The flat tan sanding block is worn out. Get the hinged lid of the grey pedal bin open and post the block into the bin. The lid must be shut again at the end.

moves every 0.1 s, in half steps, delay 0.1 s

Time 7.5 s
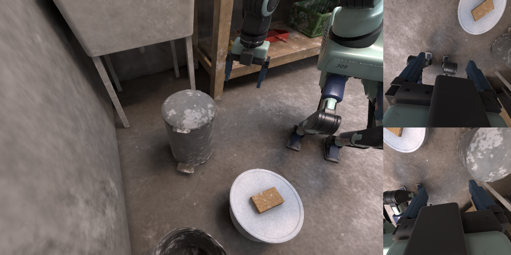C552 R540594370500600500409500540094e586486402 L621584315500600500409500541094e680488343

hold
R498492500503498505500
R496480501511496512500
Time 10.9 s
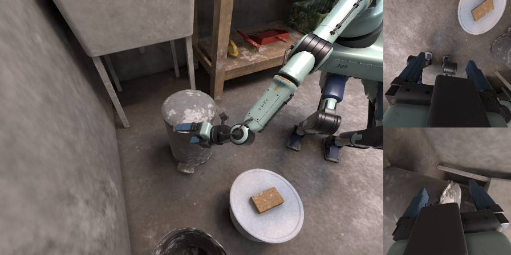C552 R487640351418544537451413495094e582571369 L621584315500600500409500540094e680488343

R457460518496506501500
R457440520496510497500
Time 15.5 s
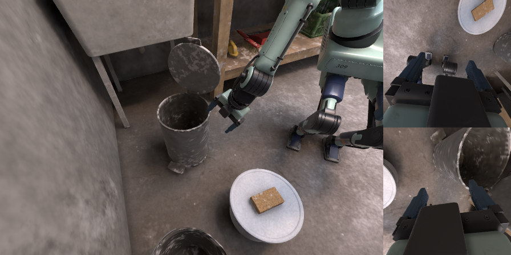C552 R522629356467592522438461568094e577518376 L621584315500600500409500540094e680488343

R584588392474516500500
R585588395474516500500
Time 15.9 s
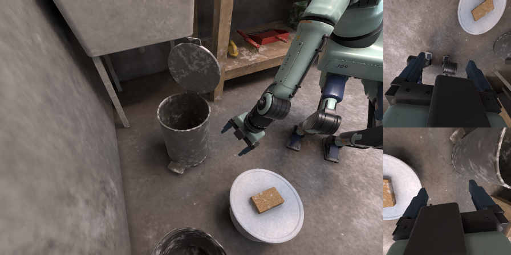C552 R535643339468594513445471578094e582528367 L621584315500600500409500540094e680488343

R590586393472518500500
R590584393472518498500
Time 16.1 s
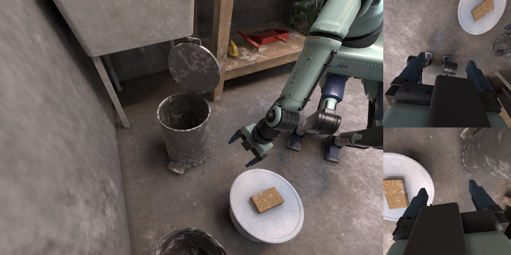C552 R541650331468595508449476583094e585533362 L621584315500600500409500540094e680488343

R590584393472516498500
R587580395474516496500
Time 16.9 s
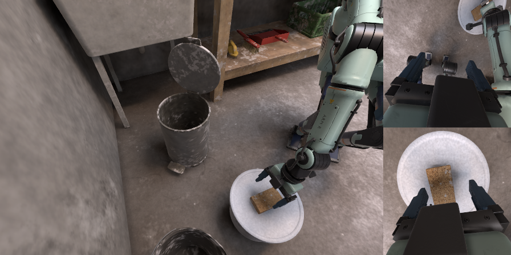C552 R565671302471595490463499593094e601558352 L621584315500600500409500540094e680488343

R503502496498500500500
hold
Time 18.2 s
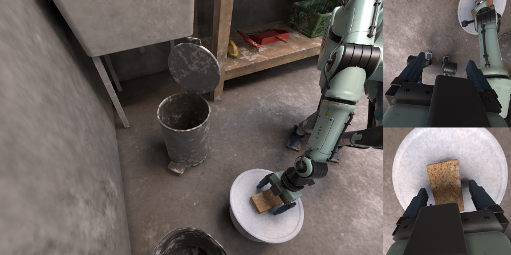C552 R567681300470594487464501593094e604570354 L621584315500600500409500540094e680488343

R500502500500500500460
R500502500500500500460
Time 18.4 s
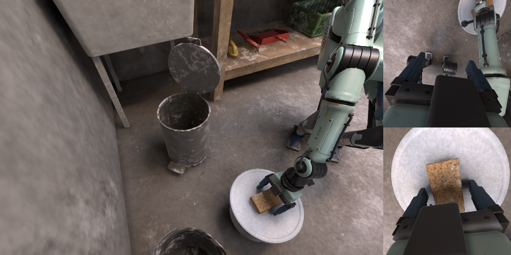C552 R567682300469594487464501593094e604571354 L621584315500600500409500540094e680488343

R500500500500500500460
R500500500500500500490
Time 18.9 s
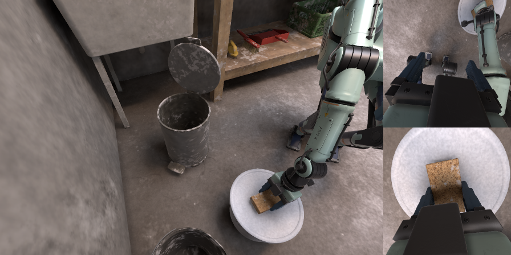C552 R567682300469594487464501593061e604571354 L621584315500600500409500540094e680488343

R490466503
R485456508
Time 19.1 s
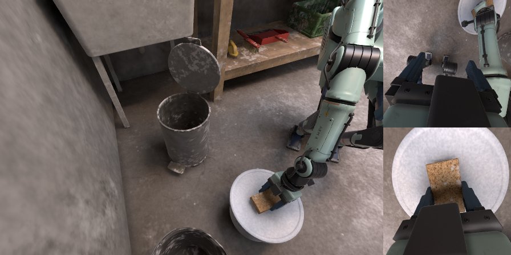C552 R567681300469594487464501593061e604570354 L621584315500600500409500540094e680488343

R483452510
R482456512502502502500
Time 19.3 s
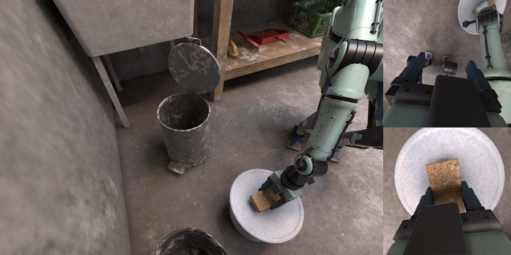C552 R566679300469594487464501593061e603566353 L621584315500600500409500540094e680488343

R486468510
hold
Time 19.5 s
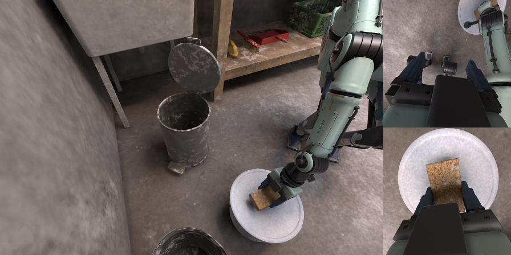C552 R564674301469594487464501593061e602561352 L621584315500600500409500540094e680488343

hold
hold
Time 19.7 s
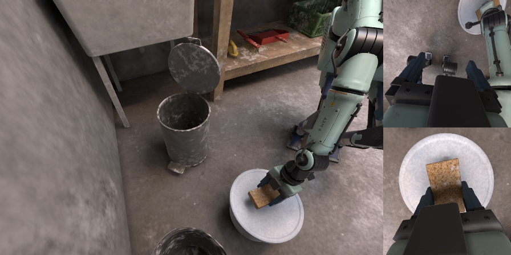C552 R563672302468594488465500594061e602559352 L621584315500600500409500540094e680488343

hold
R476488515501502504500
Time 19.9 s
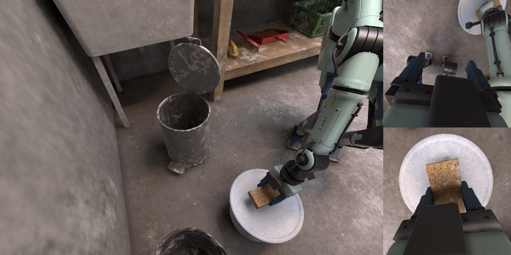C552 R563672302468594488465500594061e602558352 L621584315500600500409500540094e680488343

R449476531503504506500
R416462553505508511500e466460511
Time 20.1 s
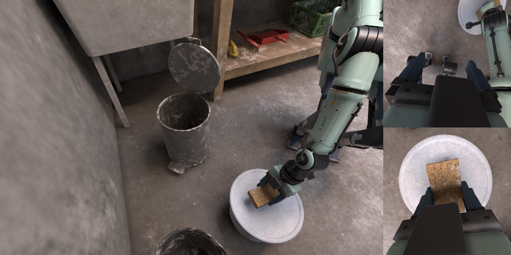C552 R562671303468594488465499594061e602558352 L621584315500600500409500540094e680488343

R398452569506510513500
R384444577508512513500
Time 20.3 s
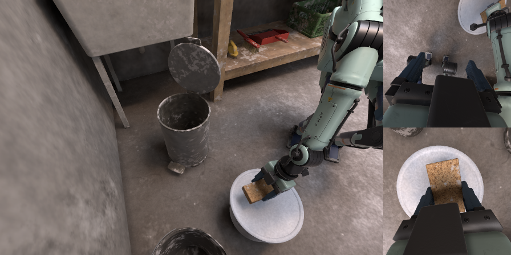C552 R556668307465593490467498594061e600556352 L621584315500600500409500540094e680488343

R382438581511512512500
R382434582511514510500
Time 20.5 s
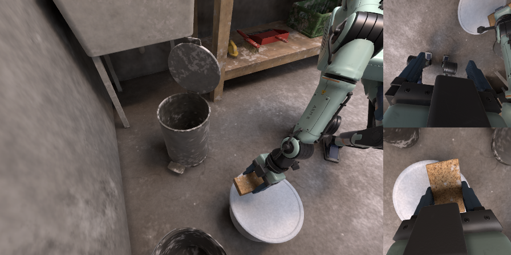C552 R549665311462592492469495595061e597552353 L621584315500600500409500540094e680488343

R385430585511514510500
R389426588509516509500
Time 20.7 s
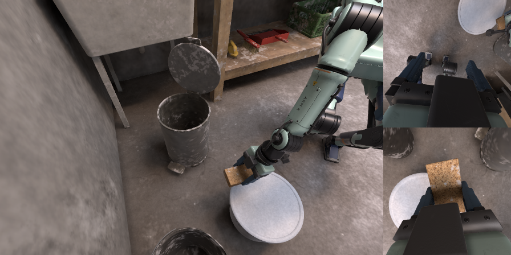C552 R538659319459591497473491596061e593548356 L621584315500600500409500540094e680488343

R393422588509516507500
R397420589509516507500
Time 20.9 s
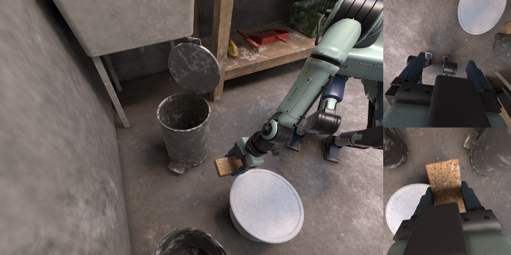C552 R529654326456590501478488597061e589544358 L621584315500600500409500540094e680488343

R401416591509516505500
R408414596507518505500
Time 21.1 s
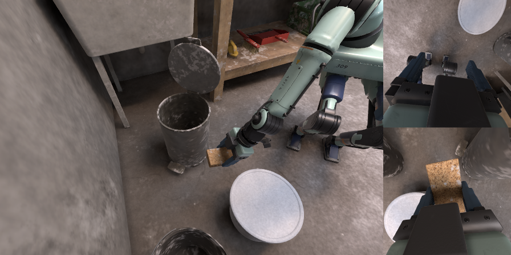C552 R522647332455589505482486597061e585539361 L621584315500600500409500540094e680488343

R413414601507518505500
R418422610505518505500
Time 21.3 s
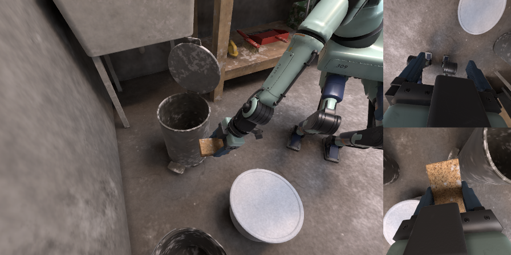C552 R514641339454588509487484598061e582535365 L621584315500600500409500540094e680488343

R423432617504518503500
R428448625502518502500
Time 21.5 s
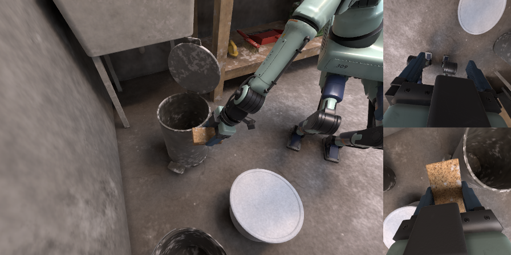C552 R508635348454588512491482598061e579530369 L621584315500600500409500540094e680488343

R433464632500516500500e454464572
R441490637498516500500
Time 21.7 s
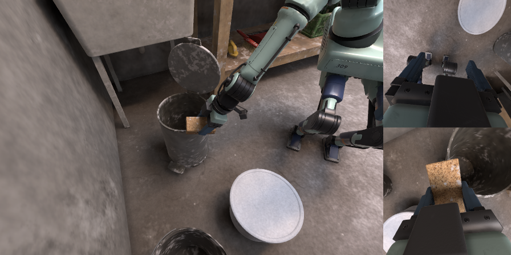C552 R503631357454588515496481598061e576527373 L621584315500600500409500540094e680488343

R447514638498514500500
R458540627496512497500
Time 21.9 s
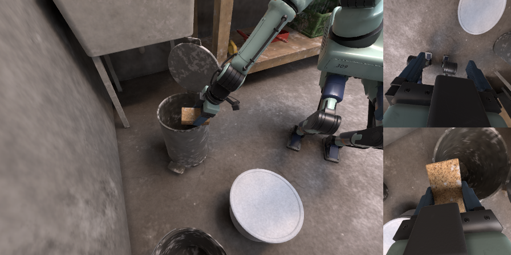C552 R498630368455588516500482598061e573524378 L621584315500600500409500540094e680488343

R470560613496510497500
R486576589497508495500
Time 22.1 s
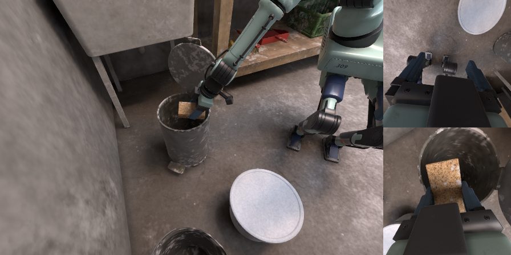C552 R495633378456588517503483598061e569525383 L621584315500600500409500540094e680488343

R497582566497506495500
R504578543497504495500
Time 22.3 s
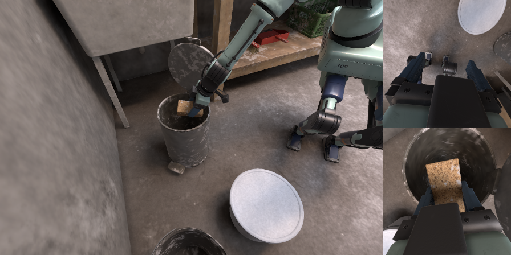C552 R494639385457589517505484598061e567529387 L621584315500600500409500540094e680488343

R506568527496502497533
R506546515
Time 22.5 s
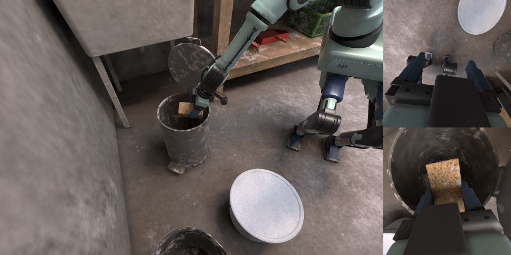C552 R494645388459589517506484599061e565533389 L621584315500600500409500540094e680488343

hold
R501510504
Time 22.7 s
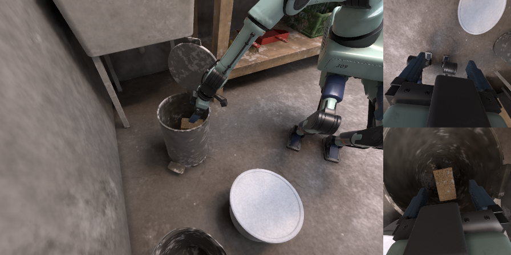C552 R494648389459590516506485599094e564537389 L621584315500600500409500541094e680488343

hold
hold
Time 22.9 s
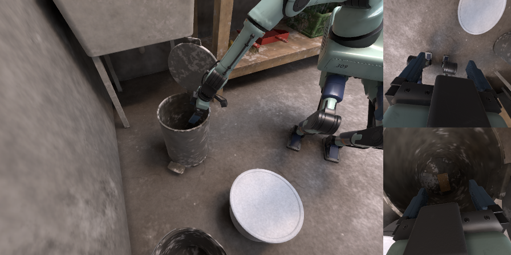C552 R495649389459590516506485599094e564537389 L621584315500600500409500540094e680488343

hold
hold
R509472493496504497500
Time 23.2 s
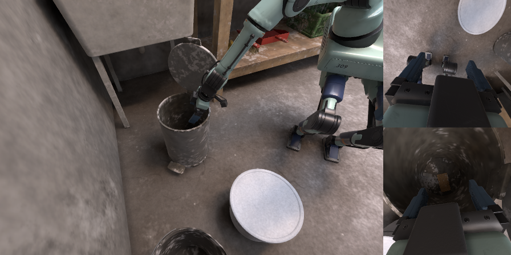C552 R495649389459590516506485599094e564538389 L621584315500600500409500540094e680488343

R518442484490510497500
R530404476482516496500
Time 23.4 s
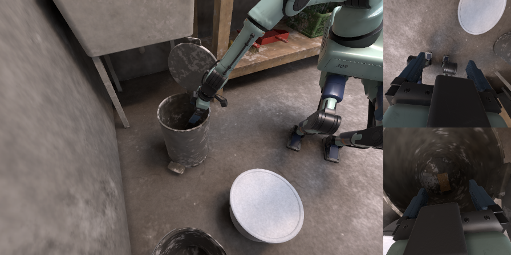C552 R495648389459590516507486599094e564537389 L621584315500600500409500540094e680488343

R537380469476522497500
R540364471468524496500
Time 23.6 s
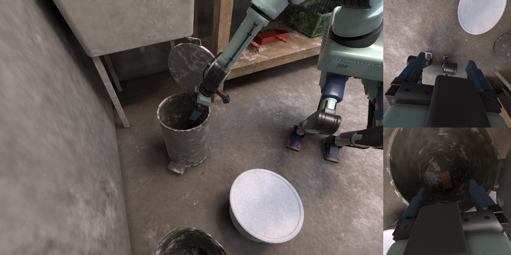C552 R497641387461591513511490599094e565530390 L621584315500600500409500540094e680488343

R542356474464526495500
R541352481460528496500
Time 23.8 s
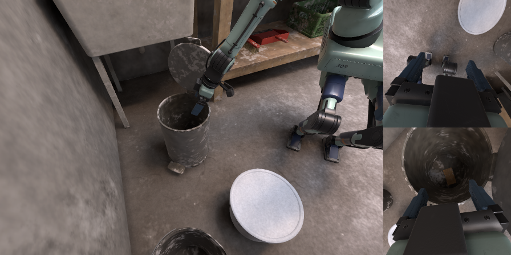C552 R500630385462592508518498598094e567520392 L621584315500600500409500540094e680488343

R540350487460528496500
R537348495460526498500
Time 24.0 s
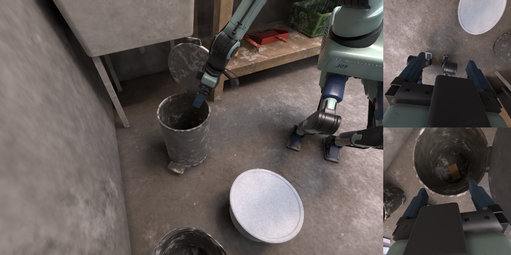C552 R503619384463593501525508597094e569509397 L621584315500600500409500540094e680488343

R534348503464524501500
R533348513469524504500
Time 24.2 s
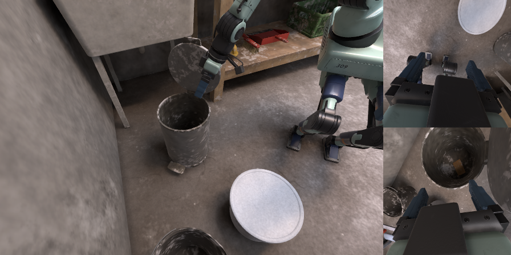C552 R506608383463593494532518593094e573499403 L621584315500600500409500540094e680488343

R531350524475524505500
R524356546483526506500
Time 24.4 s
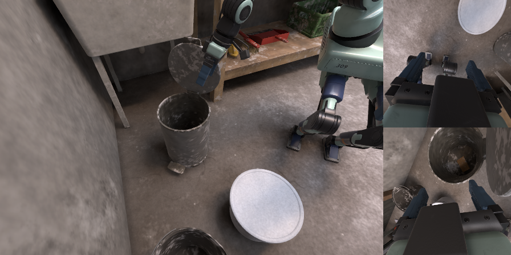C552 R508599384462592490536525590094e578491409 L621584315500600500409500540094e680488343

R515368569493530507500
R497394596501534510500
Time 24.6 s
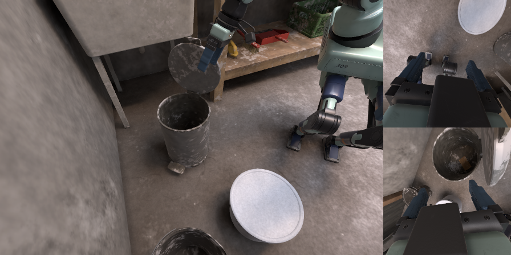C552 R510585388459590487542531585094e585483413 L621584315500600500409500540094e680488343

R478424618509536511500
R453456623511532512500
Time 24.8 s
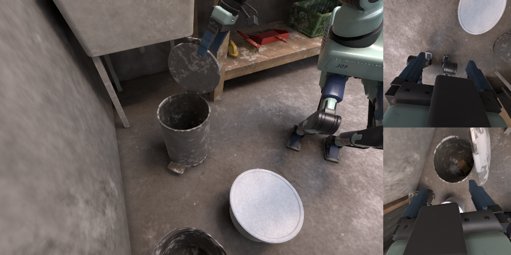C552 R511578392457590490547532582094e592478415 L621584315500600500409500540094e680488343

R434482614509528511500
R421502578505520511500
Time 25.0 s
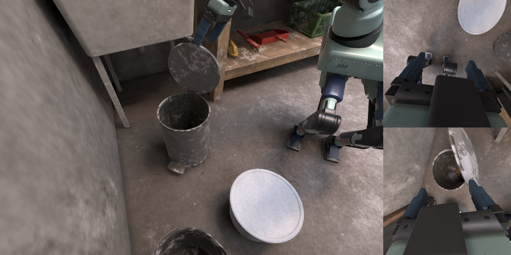C552 R507573404453588498555531577094e594477416 L621584315500600500409500540094e680488343

R416516535499512508500
R420520483493506507500
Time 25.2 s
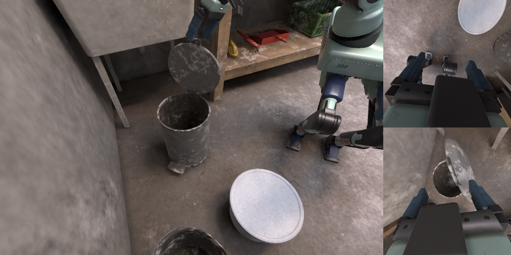C552 R501573410450587502558532575094e592478416 L621584315500600500409500540094e680488343

R426518437489502509500e447546491
R431516404486502510500
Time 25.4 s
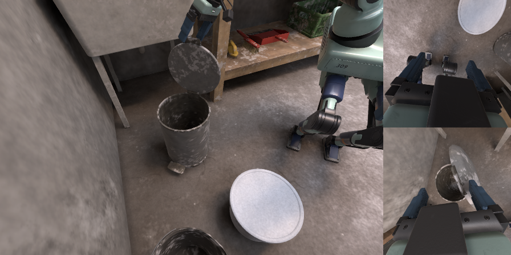C552 R495575410449586501559534573094e587481416 L621584315500600500409500540094e680488343

R433518386484500510500
R438522376484500512500
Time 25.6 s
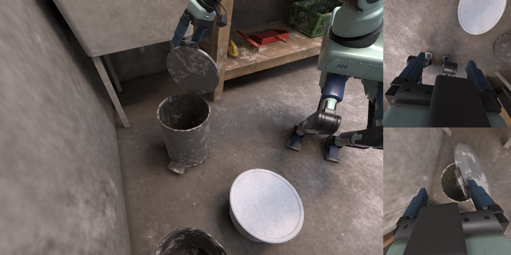C552 R489576402447585498559538572094e583485415 L621584315500600500409500540094e680488343

R443530375486500512500
R448546380486500512500
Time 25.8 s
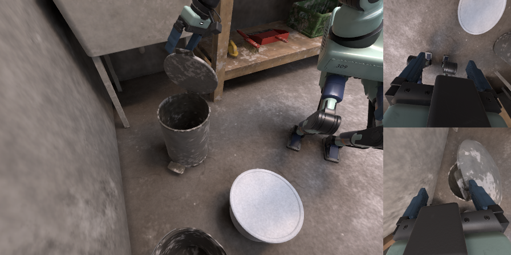C552 R485578393445583495558543570094e580489413 L621584315500600500409500541094e680488343

R453554390488500511500
R465522414490502511500
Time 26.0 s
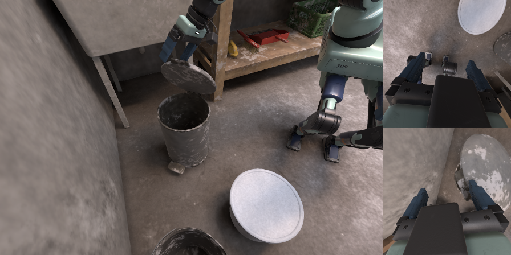C552 R481580386443582493557546569094e576493408 L621584315500600500409500541094e680488343

R480468443494504511500
R497412479499504510500
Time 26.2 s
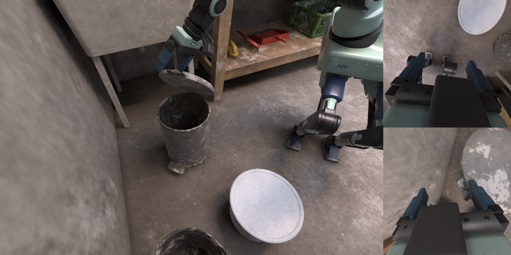C552 R478584377440580490555550567094e574498404 L621584315500600500409500540094e680488343

R511382512501504508500
R520382533503504505500
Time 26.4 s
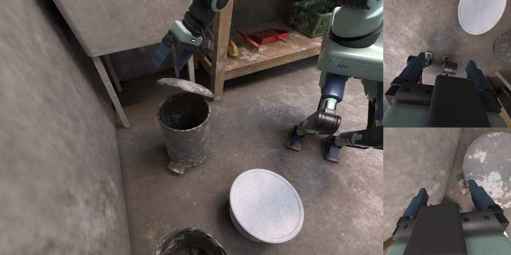C552 R477577375438578491555552566094e575497402 L621584315500600500409500540094e680488343

R521396537
R518430529
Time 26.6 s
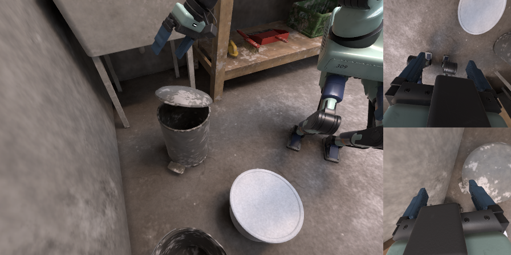C552 R478570377437577492555552566094e579492404 L621584315500600500409500540094e680488343

hold
R505486507
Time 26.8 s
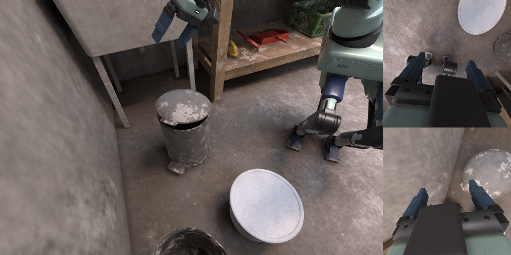C552 R480562380436577493555552566094e582488406 L621584315500600500409500540094e680488343

R500494502502500500500
R500498500
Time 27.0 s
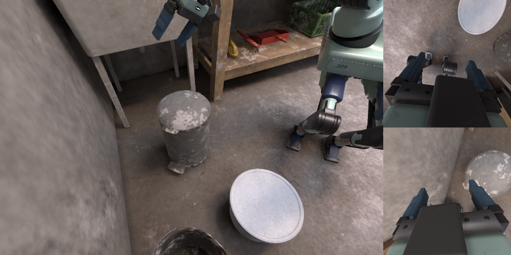C552 R481561380437577493555551566094e583487407 L621584315500600500409500540094e680488343

hold
hold
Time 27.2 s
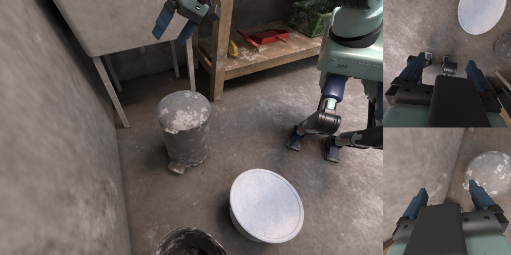C552 R480561381436577493555551566094e583487407 L621584315500600500409500540094e680488343

hold
hold
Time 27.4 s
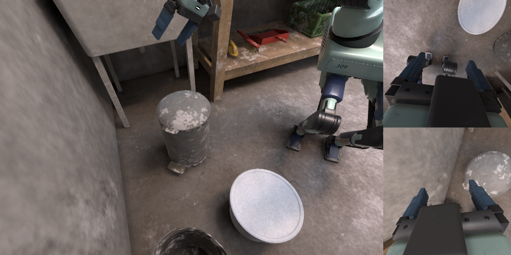C552 R481561380436577493555551566094e583487407 L621584315500600500409500541094e680488343

hold
hold
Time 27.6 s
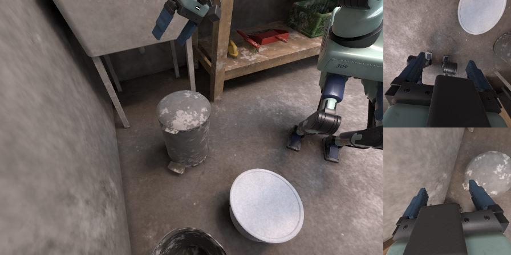C552 R481561380436577493555551566094e583487407 L621584315500600500409500540094e680488343

hold
hold
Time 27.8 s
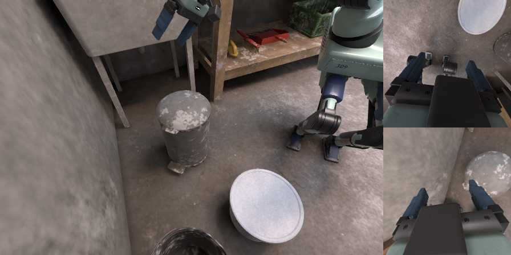C552 R481561380436577493555551566094e583487407 L621584315500600500409500540094e680488343

hold
hold
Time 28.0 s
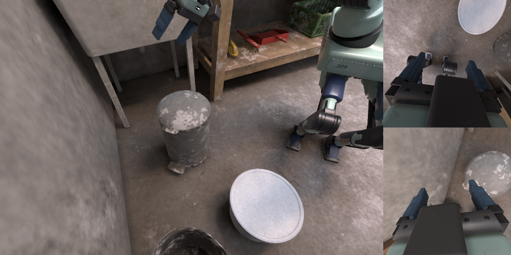C552 R481561380436577493555551566094e583487407 L621584315500600500409500540094e680488343

done
